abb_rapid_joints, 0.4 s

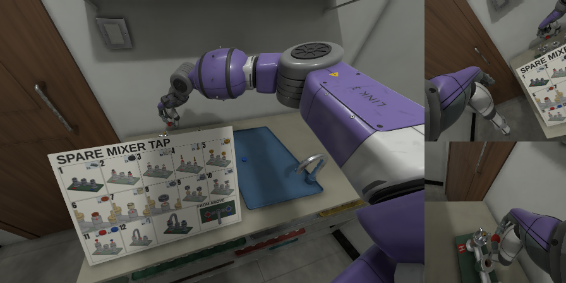R joints 125 27 -109 74 90 -44 22, 659 -77 159, 0 0 -100, 88 47 0, 8, tips 17 31 106, 18 63 108, 7 44 65, -10 41 58. L joints 101 79 -39 131 84 -96 47, 401 291 319, 0 0 -100, -100 0 0, 96, tips 15 12 123, 21 -106 124, 4 -106 125, -13 -107 122. Torso joints 442. Base. Head -24 41. Camera 159 -35 484, 69 -31 -66, -41 -91 0
T_ROB_R: MoveAbsJ [125.4,27.5,-109.0,73.5,90.0,-44.5,21.9], vmax, fine, tool0;
T_ROB_R: g_MoveTo 7.7;
T_ROB_R: Set_thumb [17.5,30.6,106.2];
T_ROB_R: Set_index [18.2,62.6,108.2];
T_ROB_R: Set_middle [6.6,44.0,65.4];
T_ROB_R: Set_ring [-10.0,41.3,58.4];
T_ROB_L: MoveAbsJ [101.1,79.3,-38.8,130.5,84.4,-96.1,47.1], vmax, fine, tool0;
T_ROB_L: g_MoveTo 96.0;
T_ROB_L: Set_thumb [15.1,12.0,123.1];
T_ROB_L: Set_index [21.1,-105.7,124.2];
T_ROB_L: Set_middle [4.0,-106.2,125.3];
T_ROB_L: Set_ring [-12.5,-106.9,121.5];
Set_torso [442.3];
Set_base [0.0,0.0,0.0];
Set_head [-24.1,41.0];

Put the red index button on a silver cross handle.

T_ROB_R: MoveAbsJ [121.1,21.6,-108.5,66.6,90.4,-42.0,18.6], vmax, fine, tool0;
T_ROB_R: g_MoveTo 4.7;
T_ROB_R: Set_thumb [17.4,32.2,105.1];
T_ROB_R: Set_index [18.8,58.5,106.6];
T_ROB_R: Set_middle [6.6,44.0,65.8];
T_ROB_R: Set_ring [-10.0,41.4,58.9];
T_ROB_L: MoveAbsJ [101.2,79.4,-38.7,130.5,84.5,-96.0,47.0], vmax, fine, tool0;
